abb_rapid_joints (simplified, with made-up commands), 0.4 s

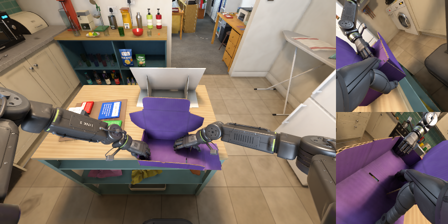R joints 60 44 -94 94 96 -37 -51, 449 -96 865, 2 2 -100, 7 100 3, 81, tips 13 -23 96, 18 102 97, 3 102 98, -11 103 94, -24 98 78. L joints 95 37 -144 102 -28 16 89, 406 131 875, 0 0 -100, 4 100 0, 11, tips 14 -33 103, 17 -56 104, 4 -57 104, -10 -57 101, -23 -61 91. Torso joints 822. Base. Head 0 47. Camera 130 2 1492, 68 0 -73, 0 -100 0
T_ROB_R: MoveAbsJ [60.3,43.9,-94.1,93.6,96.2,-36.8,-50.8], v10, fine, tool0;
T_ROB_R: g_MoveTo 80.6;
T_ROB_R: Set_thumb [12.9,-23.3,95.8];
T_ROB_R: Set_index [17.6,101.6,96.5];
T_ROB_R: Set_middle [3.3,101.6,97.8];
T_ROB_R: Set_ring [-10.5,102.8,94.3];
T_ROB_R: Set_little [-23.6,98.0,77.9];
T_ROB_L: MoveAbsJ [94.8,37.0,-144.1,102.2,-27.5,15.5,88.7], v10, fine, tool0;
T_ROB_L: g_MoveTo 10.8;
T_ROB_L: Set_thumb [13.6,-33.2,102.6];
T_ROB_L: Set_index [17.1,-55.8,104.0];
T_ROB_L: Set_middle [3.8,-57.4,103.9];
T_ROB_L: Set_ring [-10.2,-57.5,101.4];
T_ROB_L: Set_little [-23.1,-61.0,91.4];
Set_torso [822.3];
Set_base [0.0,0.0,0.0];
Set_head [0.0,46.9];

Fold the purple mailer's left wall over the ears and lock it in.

T_ROB_R: MoveAbsJ [59.9,42.9,-94.6,91.9,96.5,-37.5,-51.2], v20, fine, tool0;
T_ROB_R: Set_thumb [14.7,-20.8,97.2];
T_ROB_R: Set_index [18.0,101.6,96.3];
T_ROB_R: Set_middle [4.3,95.6,100.8];
T_ROB_R: Set_ring [-10.6,102.7,94.1];
T_ROB_R: Set_little [-23.7,99.2,76.2];
T_ROB_L: MoveAbsJ [93.9,39.2,-142.4,102.5,-27.2,16.5,87.5], v30, fine, tool0;
T_ROB_L: g_MoveTo 0.0;
T_ROB_L: Set_thumb [18.3,-65.4,81.9];
T_ROB_L: Set_index [16.8,-41.9,99.0];
T_ROB_L: Set_middle [3.2,-53.8,102.1];
T_ROB_L: Set_ring [-10.3,-56.3,101.7];
T_ROB_L: Set_little [-22.9,-61.7,91.4];
Set_base [0.0,-0.2,0.0];
